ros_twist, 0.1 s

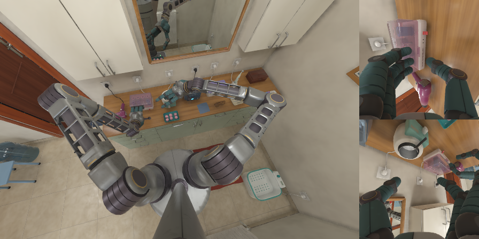R 719 -95 295, 53 47 -71, -66 75 0, 120, tips 0 -75 232, 37 164 207, 0 73 234, -37 161 209. L 685 237 101, 79 -6 -61, -61 5 -79, 39, tips 0 38 232, 37 -35 235, 0 -29 234, -37 -35 234. Camera 37 -15 1165, 41 -10 -91, -23 -97 0

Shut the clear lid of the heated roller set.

right_twist: {linear: {x: -0.001, y: -0.002, z: 0.000}, angular: {x: 0.00, y: 0.00, z: 0.00}}
right_gripper: {position: 0.120}
right_thumb: {thumb_x: 0.000, thumb_y: 0.000, thumb_z: 0.000}
right_index: {index_x: 0.000, index_y: 0.000, index_z: 0.000}
right_middle: {middle_x: 0.000, middle_y: 0.000, middle_z: 0.000}
right_ring: {ring_x: 0.000, ring_y: 0.000, ring_z: 0.000}
left_twist: {linear: {x: -0.085, y: 0.142, z: 0.153}, angular: {x: 0.00, y: 0.00, z: 0.00}}
left_gripper: {position: 0.052}
left_thumb: {thumb_x: 0.000, thumb_y: 0.024, thumb_z: 0.000}
left_index: {index_x: 0.000, index_y: -0.023, index_z: 0.000}
left_middle: {middle_x: 0.000, middle_y: -0.029, middle_z: 0.001}
left_ring: {ring_x: 0.000, ring_y: -0.024, ring_z: 0.000}
